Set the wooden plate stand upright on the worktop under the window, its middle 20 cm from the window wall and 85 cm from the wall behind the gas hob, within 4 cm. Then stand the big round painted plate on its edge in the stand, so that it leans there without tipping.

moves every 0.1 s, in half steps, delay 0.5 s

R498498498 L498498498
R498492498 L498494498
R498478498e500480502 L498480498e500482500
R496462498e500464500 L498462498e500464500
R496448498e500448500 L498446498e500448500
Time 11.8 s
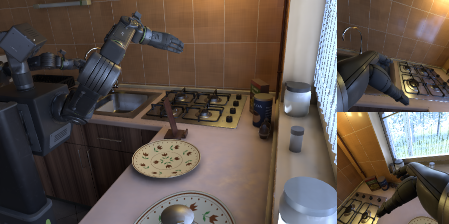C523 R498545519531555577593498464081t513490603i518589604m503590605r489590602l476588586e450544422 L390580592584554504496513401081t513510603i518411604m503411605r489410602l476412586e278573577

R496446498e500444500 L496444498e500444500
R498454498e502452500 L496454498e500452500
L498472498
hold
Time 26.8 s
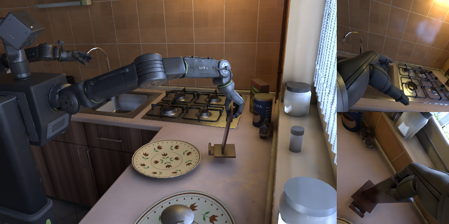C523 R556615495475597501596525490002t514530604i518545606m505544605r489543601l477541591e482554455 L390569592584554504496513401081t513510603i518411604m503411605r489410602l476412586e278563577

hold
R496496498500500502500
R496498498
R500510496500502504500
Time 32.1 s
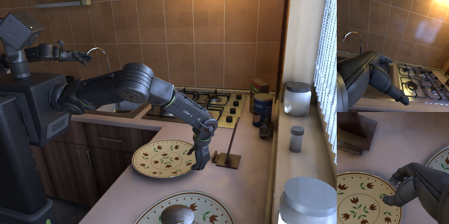C523 R514650471447564556544577454037t513515604i518564605m503564605r490564602l477566592e473556432 L390569592584554504496513401081t513510603i518411604m503411605r489410602l476412586e278563577

hold
hold
R500498500
hold
R500500500
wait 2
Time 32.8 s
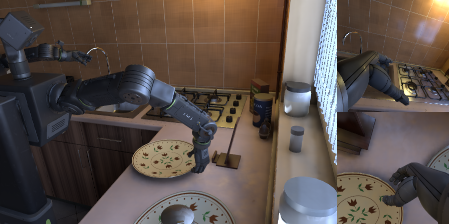C523 R514651471448564556544577453037t513515604i518564605m503564605r490564602l477566592e473556432 L390569592584554504496513401081t513510603i518411604m503411605r489410602l476412586e278563577

hold
R496518500t500503500i500497500m500497500r500498500l500498500
R494538502500498500500t500505500i500494500m500495500r500496500l500496500
R487550509t500505500m500495500r500496500l500496500
R481548515t500504500i500496500m500495500r500496500l500496500
R474536524t501508498i499495499m500497499r500497500l500496500
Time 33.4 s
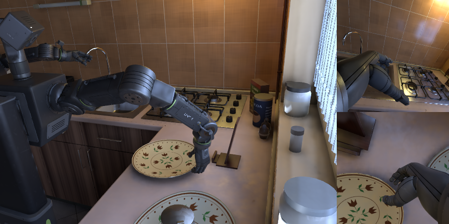C523 R514651471447564556544577453037t513515604i518564605m503564605r490564602l477566592e473557432 L390569592584554504496513401081t513510603i518411604m503411605r489410602l476412586e278563577

R468524528t500501500i500499500m500498500r500499500l500499500
R466514529t500507499i500496499m500498499r500499500l500498500
R470506526t501515496i500491498m500495499
R478502518t500498500i500501500m500500501
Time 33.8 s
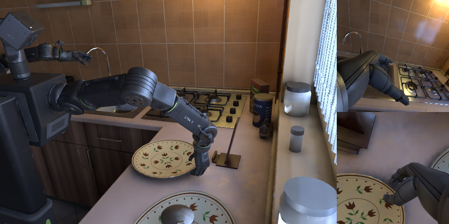C523 R513657472447564555544577454027t513519604i518559606m503560605r490560602l477563592e475560434 L390569592584554504496513401081t513510603i518411604m503411605r489410602l476412586e278563577

Rt499493502m500502501
Ri500506501
hold
Rt500499500i500501500
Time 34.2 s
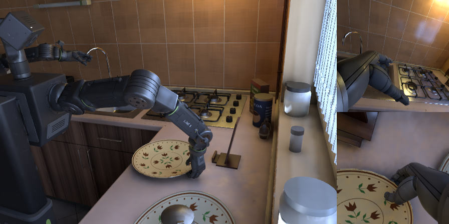C523 R509661476447564555544577454018t513525604i518555605m504556605r490558602l477560592e476561435 L390569592584554504496513401081t513510603i518411604m503411605r489410602l476412586e278563577

hold
Rt500507500i500495500m500495500r500496500l500495500
Rt500506500i500496500
R498496500i500496500m500495500r500496500l500497500
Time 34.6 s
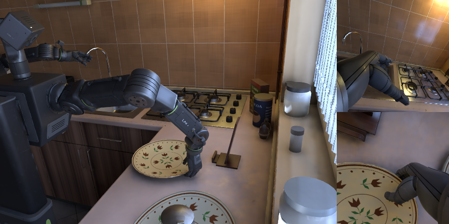C523 R507661478447564555544577454023t512522605i518557605m504556605r490558602l477559592e476560435 L390569592584554504496513401081t513510603i518411604m503411605r489410602l476412586e278563577

Rt500505500i500495500m500495500r500496500l500501500
R498494500t500505500m500499500r500496500
R498492500t500505500i500501500m500500499r500501500
Rt500505500i500501500
R496492500t500505500
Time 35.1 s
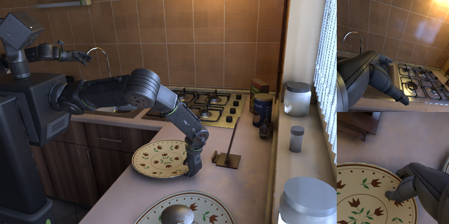C523 R507662478447564555544577454013t512527605i518553605m504552605r490554602l477556592e476560435 L390569592584554504496513401081t513510603i518411604m503411605r489410602l476412586e278563577

R496490498t501504498i500495499m500497499r500499500l500499500
R496484498498500498500t502514493i499489497m500493498
R496472500494500496500t503525485i499482493m500490496r500497499l500497499
R494454502491500491500t504529481i499480491m500489495r500495498
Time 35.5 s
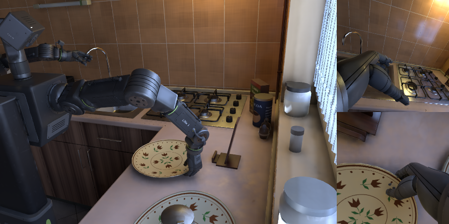C523 R507661478447564555544577454008t513533605i518554606m503553606r490554602l477558592e476560435 L390569592584554504496513401081t513510603i518411604m503411605r489410602l476412586e278563577

R492436503487500487500t504527482l500497500
R491418507485498485500t505526483m501489495
R487406511482498480500i502480491
R483400515480496478500r501498500l501497500
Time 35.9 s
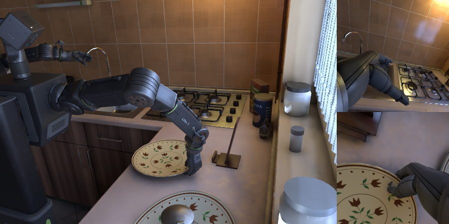C523 R507659478447565555545576453000t513539602i518551605m503551605r490553602l477557592e475559435 L390569592584554504496513401081t513510603i518411604m503411605r489410602l476412586e278563577

R478394518478496476500
R474388522476494476500e454414518
R472382524474494476500t504526483r500498500l500498499
R470384526474494474500
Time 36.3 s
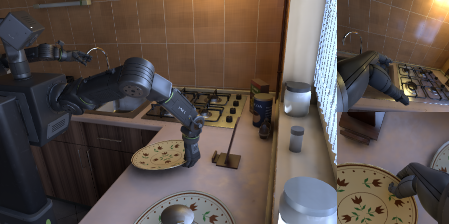C523 R506649479453573549551568448000t512540602i515550605m503551605r489552601l476554592e471549435 L390569592584554504496513401081t513510603i518411604m503411605r489410602l476412586e278563577

R468386528474492472500e449438514
R466394529474492472500e458460501
R466400529474490470500t503526483m501491496r500497499e469480491
R466408529474490468500e481488492
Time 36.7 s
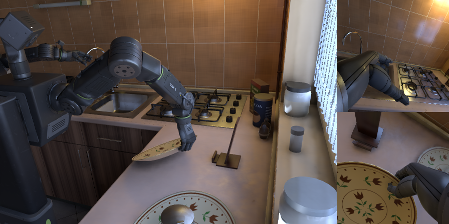C523 R503632483462585537561553441000t514540602i517550605m503550605r490551602l477551592e464534438 L390569592584554504496513401081t513510603i518411604m503411605r489410602l476412586e278563577

R466416529472488468500e485482509
R466426529473488466500t503528482e483470531
R466436529473488466500e480462547
R466446529475486466500e477460556
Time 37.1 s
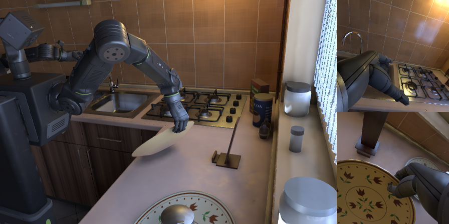C523 R498616487475594522570533437000t514539602i517550605m503549605r490549601l477550591e456525439 L390569592584554504496513401081t513510603i518411604m503411605r489410602l476412586e278563577

R468454526477486466500e477464560
R470464522479486466500e483470559
R491470515482486472500e492482544
R525470508487486481500e502494520
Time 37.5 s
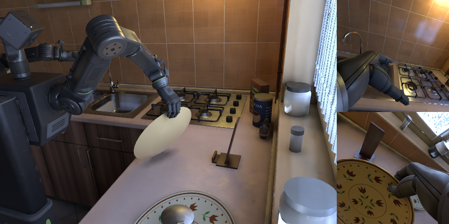C523 R494605491493600506578509438000t514539603i517550605m504549605r490548601l477550591e453521442 L390569592584554504496513401081t513510603i518411604m503411605r489410602l476412586e278563577

R558468501493486487500e506504500
R579466496497484492500t502529481i499481492e505510488
R585464495498484494500e505512486
R585464495496484494500e509512487
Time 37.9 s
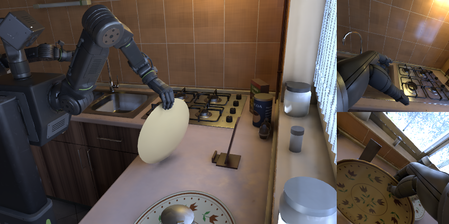C523 R491599495512599492582486445000t514538603i517550605m504549605r490547601l477550591e451515451 L390569592584554504496513401081t513510603i518411604m503411605r489410602l476412586e278563577

R585462495496484494500t500530480i493485493e511512491
R585462495497484492500i493489494r500496499e517516487
R585462495499484492500e526530476
R583462495499484492500i499484493e530534474
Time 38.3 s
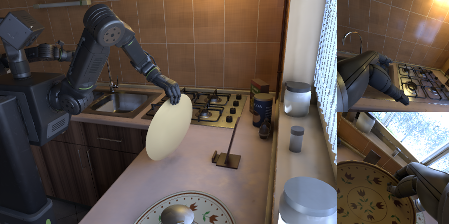C523 R502595495518598490586480453000t516538603i523548605m504548605r490548601l477550591e452516450 L390569592584554504496513401081t513510603i518411604m503411605r489410602l476412586e278563577

R583468495499484492500e532534482
R585476495498484494500i498482492m500493497e529528492
R585486497500484494500e532528501
R587490497500488496500r501497499e533528509
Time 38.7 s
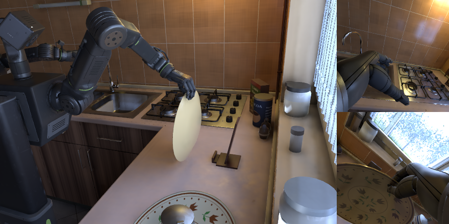C523 R517590495522597490589476461000t513538603i518549605m504548604r490547601l477551591e454519448 L390569592584554504496513401081t513510603i518411604m503411605r489410602l476412586e278563577

R579492496e533526513
R565492495e529524514
R550490496e525520514
R542490497e523518514
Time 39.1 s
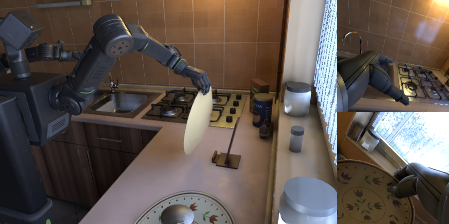C523 R531587494525596491591473469000t514538603i520549605m504548605r489548602l477550591e459524445 L390569592584554504496513401081t513510603i518411604m503411605r489410602l476412586e278563577

R532490499e519514512
R518490497e511510509
Re506504504
hold
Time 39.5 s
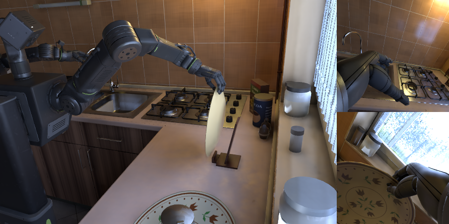C523 R543588494526596491592473471000t514538603i520549605m504548605r490548602l477550591e464528447 L390569592584554504496513401081t513510603i518411604m503411605r489410602l476412586e278563577

hold
hold
hold
hold
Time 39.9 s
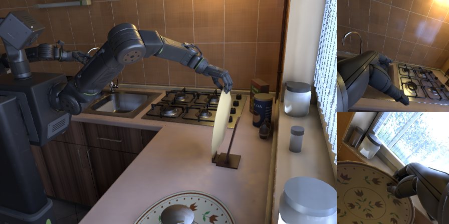C523 R548587494526596492592473472000t514538603i520549605m504548605r490548602l477550591e466530448 L390569592584554504496513401081t513510603i518411604m503411605r489410602l476412586e278563577

hold
R492490497
hold
hold
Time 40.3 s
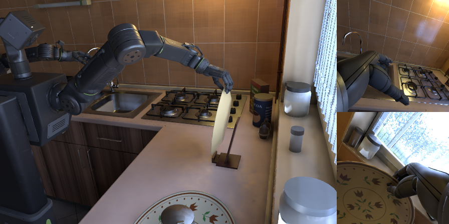C523 R548587494526596492592472472000t514538603i520549605m504548605r490548602l477550591e466530448 L390569592584554504496513401081t513510603i518411604m503411605r489410602l476412586e278563577

R492490499
hold
Rm500493497r500495498
hold
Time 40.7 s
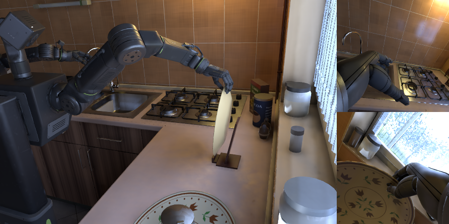C523 R548587494526596492592472472000t514538603i520549605m504548605r490548602l477550591e466530448 L390569592584554504496513401081t513510603i518411604m503411605r489410602l476412586e278563577

R496494498
R496496498
R498498498500502500500
R498500498
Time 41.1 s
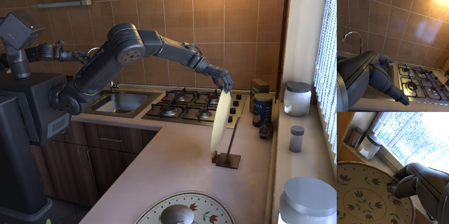C523 R548587494526596492592472472000t514538603i520548605m504548605r490548602l477550591e466529448 L390569592584554504496513401081t513510603i518411604m503411605r489410602l476412586e278563577

R500504496
R500506496500502500500
R500508496
R498508498500502498500
